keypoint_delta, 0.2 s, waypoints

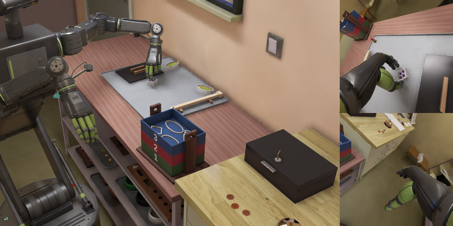R -277 834 1210, 0 100 0, 65 0 -76, 96, tips 15 -12 123, 21 106 124, 4 106 125, -13 107 122, -28 104 102. L -88 1039 2016, 3 99 15, 18 -16 97, 44, tips 15 -17 125, 24 -76 125, 6 -77 125, -10 -40 66, -22 -39 60. Base. Camera 1108, 0 54 84, 100 0 0

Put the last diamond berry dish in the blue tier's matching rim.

R500500500500500500500500500 L501500499501500504499501495t500499500i500500500m500500500r500500500l500500500 B500500500
